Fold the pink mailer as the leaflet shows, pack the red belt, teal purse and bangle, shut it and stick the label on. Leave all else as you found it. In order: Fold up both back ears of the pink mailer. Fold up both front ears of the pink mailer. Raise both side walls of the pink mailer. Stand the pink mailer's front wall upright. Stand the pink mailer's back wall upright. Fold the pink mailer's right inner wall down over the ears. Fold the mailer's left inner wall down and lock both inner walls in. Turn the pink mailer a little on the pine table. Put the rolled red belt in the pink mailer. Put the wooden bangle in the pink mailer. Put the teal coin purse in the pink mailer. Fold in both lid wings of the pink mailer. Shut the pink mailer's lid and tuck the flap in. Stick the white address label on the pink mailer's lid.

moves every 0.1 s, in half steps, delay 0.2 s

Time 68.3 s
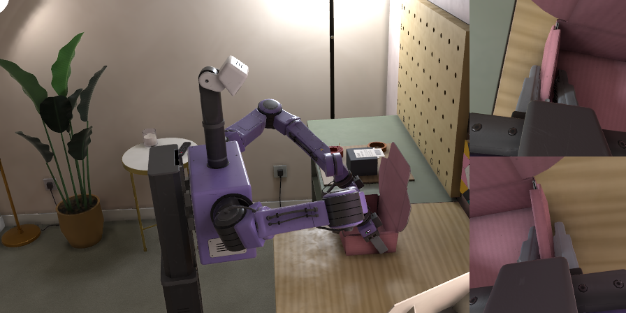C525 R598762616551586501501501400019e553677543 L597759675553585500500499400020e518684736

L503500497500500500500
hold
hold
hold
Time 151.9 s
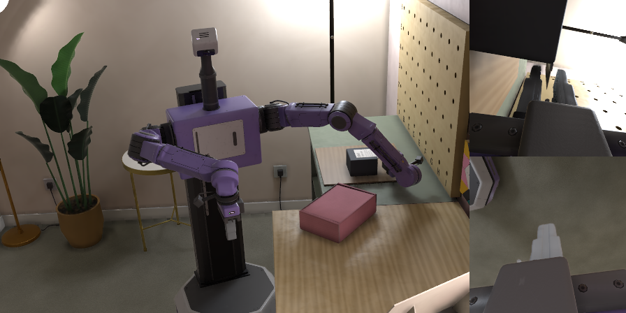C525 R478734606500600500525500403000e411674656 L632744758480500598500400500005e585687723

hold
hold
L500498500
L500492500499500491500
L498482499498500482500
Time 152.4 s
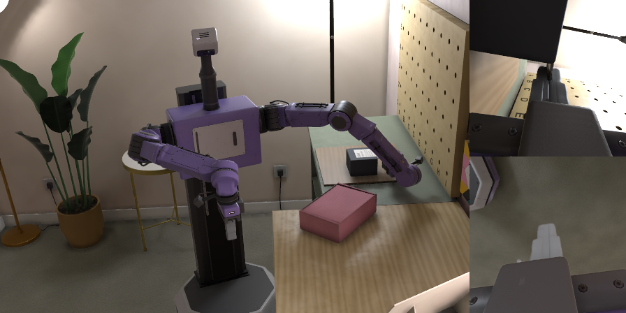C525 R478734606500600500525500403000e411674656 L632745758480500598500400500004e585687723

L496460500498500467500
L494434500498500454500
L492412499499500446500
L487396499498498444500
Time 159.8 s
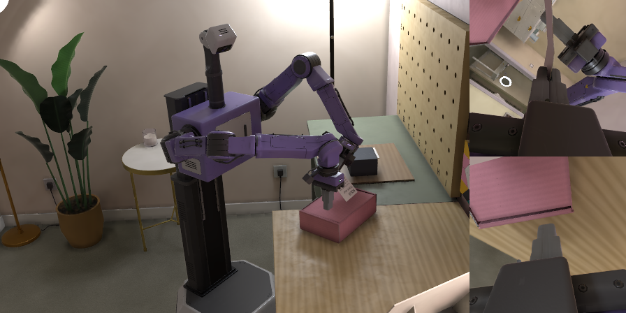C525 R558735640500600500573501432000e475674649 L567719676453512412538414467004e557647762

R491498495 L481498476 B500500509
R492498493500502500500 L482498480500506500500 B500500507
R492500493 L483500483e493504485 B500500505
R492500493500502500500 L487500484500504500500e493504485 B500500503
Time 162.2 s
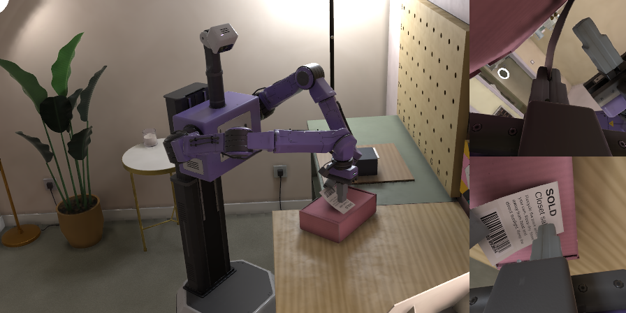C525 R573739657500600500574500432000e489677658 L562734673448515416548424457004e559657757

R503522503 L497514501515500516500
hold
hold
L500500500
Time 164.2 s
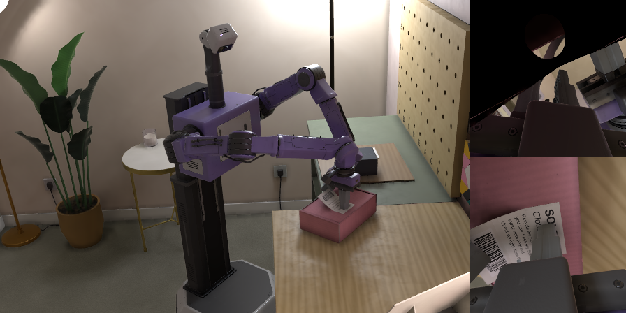C525 R575747659500600500574499432000e492681661 L562736674446518418557436448022e561658757

L538482553e506482530
L539482555e511484534
L535484550e511486532
L522490532
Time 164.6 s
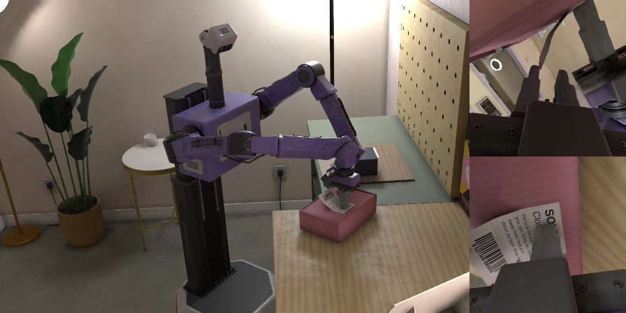C525 R575747659500600500574499432000e492681661 L566733680446519418557437448022e561656760

hold
hold
hold
hold
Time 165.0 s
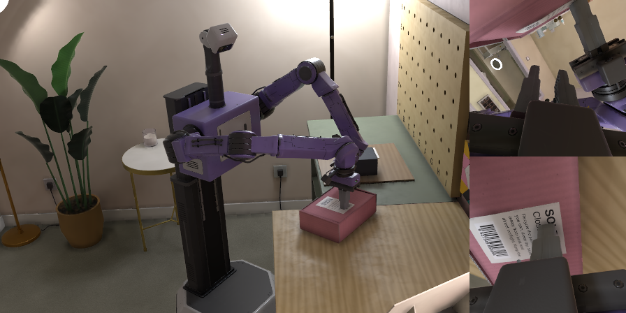C525 R575747659500600500574499432000e492681660 L569731685446519418557437448022e562654764

hold
hold
L503502497
hold
hold
L503502499
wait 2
R499498502e497502497 L518504513510504480500
R493488506e493496491 L537504531519508460500
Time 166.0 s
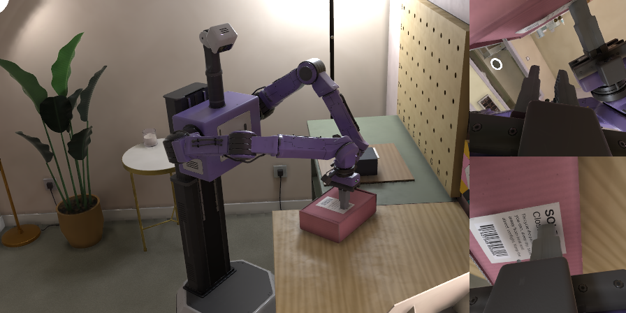C525 R575747659500600500574499432000e492681661 L570731685446519418557437448022e562654764

R474486524 L553504546527512440500
R454490542 L562502556531514429500
R452506542 L567502560533514425500e414458463
R465520530 L571502561536516422500e411464460
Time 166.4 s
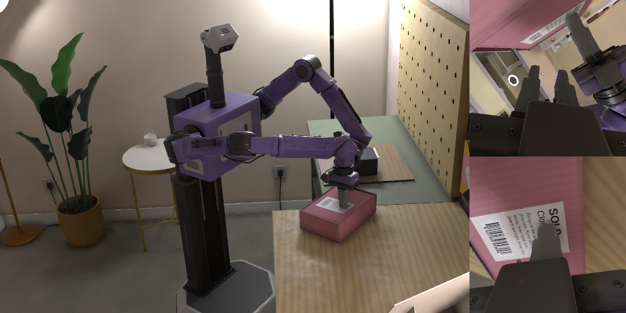C525 R574746660500600500574500432000e491680659 L574732688447533422545433441022e557650762

R484522513 L575502563536516422500e419468471
R494514504 L577502561535514424500e431466489
R497498503 L573500560534514427500e445468503
R491488507 L567498553529512434500e454472508
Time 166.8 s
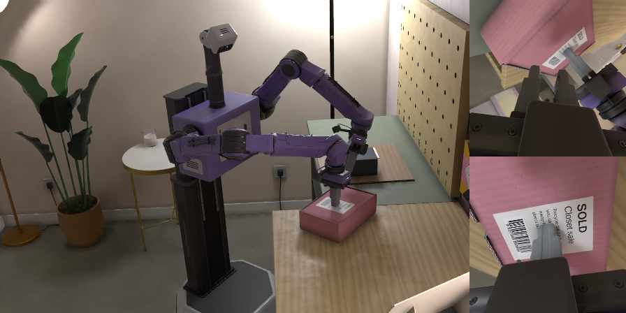C525 R568747666501600499574499432000e486676655 L584732698462565435512433426022e545644757

R471486525 L548498537522510453500e467482507
R454490542 L526498521
R454506542 L510498508507502488500
R468522528 L503498503
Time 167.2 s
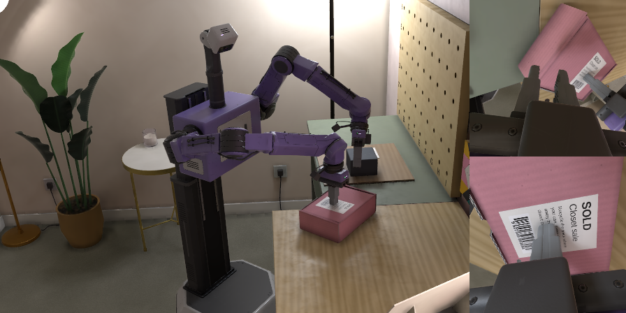C525 R566746667500600500574500432000e485675655 L596732707487585450483448416022e537639758

R484522513
R496512505
R497492501
R497476501
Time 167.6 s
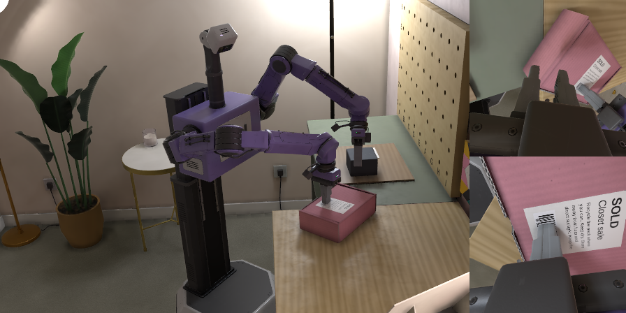C525 R561747672501600499574499432000e482672653 L596732707489587451481450415022e536639758

R499474502
R500478500
hold
hold
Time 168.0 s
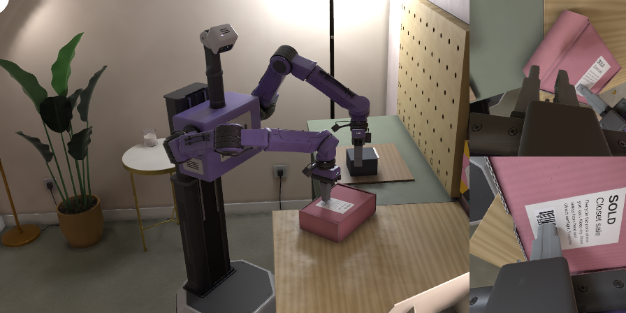C525 R561745672500600500574500432000e481671653 L596732707489587451481450415022e536639758

hold
hold
hold
L497500501
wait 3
R497468497500500500540e491492496 L499500502500500500540
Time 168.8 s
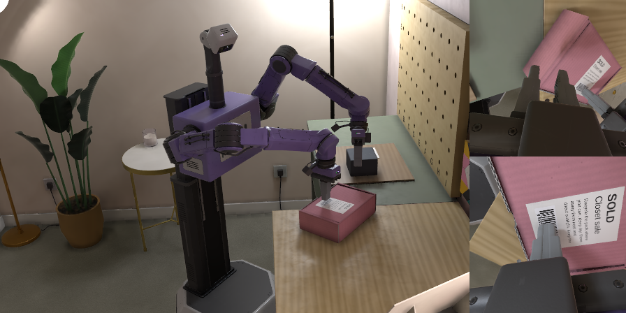C525 R561744672500600500574500432000e481670653 L596732707489587451481450415022e536639758

R489438489500500500540e479478492 L499500502500500500540
R465418463500500500540 L499500502500500500540
R439420436500500500540 L498500499500500500532
R414436410500500500540 L498500499
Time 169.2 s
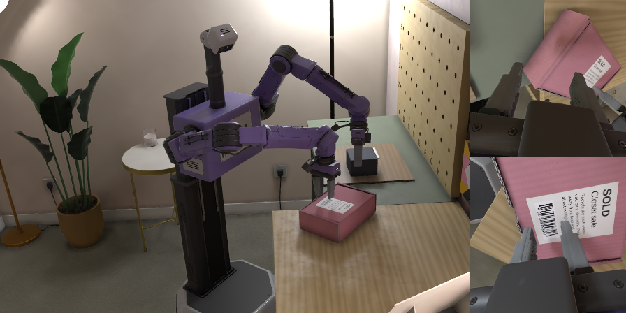C525 R561741672500600500574500432034e480669653 L596732707489587451481450415063e536639758

R401452396502500501522e392480440
R394462389e385492441
R394468389e388500447
R405472400e398504459
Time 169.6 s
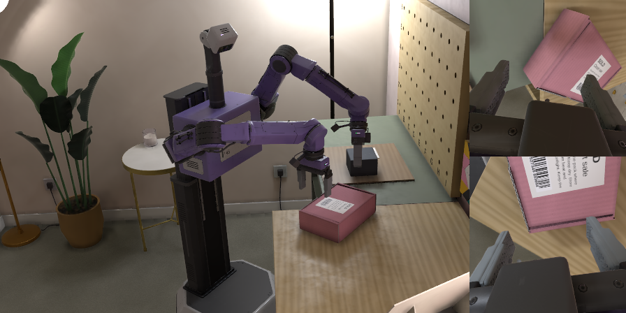C525 R550729660501600500574499432094e467663646 L596732707489587451481450415094e536639758

R419478416e417504471
R447486443e444504483
R471492470e471502491
hold
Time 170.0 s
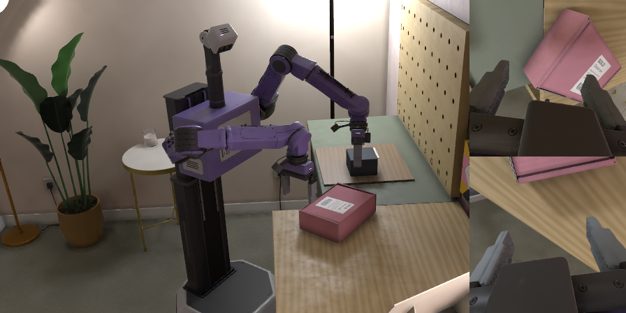C525 R533724643501600500574500432094e451663638 L596732707489587451481450415094e536639758

hold
hold
hold
hold
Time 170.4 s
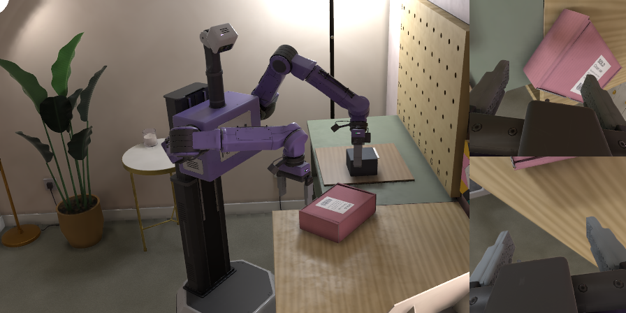C525 R531724640500600500574500433094e447664637 L596732707489587451481450415094e536638758

hold
R500500500
hold
hold
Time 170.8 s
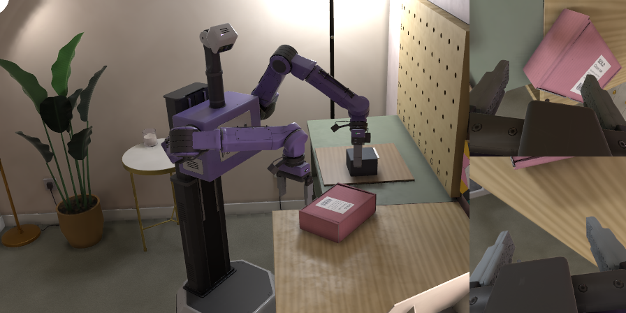C525 R531724640500600500574500432094e447664637 L596732707489587451481450415094e536638758

hold
hold
hold
hold
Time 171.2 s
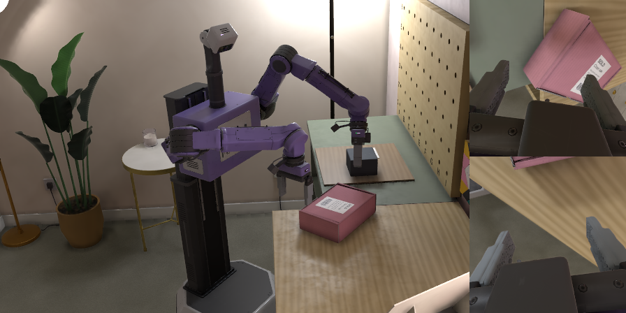C525 R531724640500600500574500432094e447664637 L596732707489587451481450415094e536638758

done
